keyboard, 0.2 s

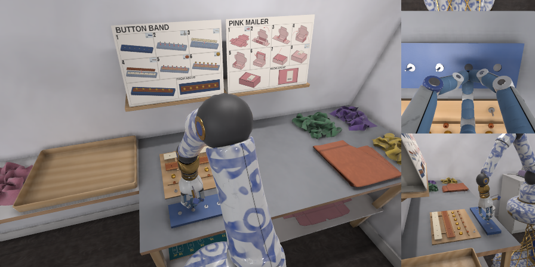R -31 708 385, 5 98 -18, -96 10 26, 0, tips 0 -7 146, 7 4 146, -7 3 146. Base. Head -15 41. Camera 768, 0 66 75, 100 0 0

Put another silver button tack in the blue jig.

> d1 f8 s2
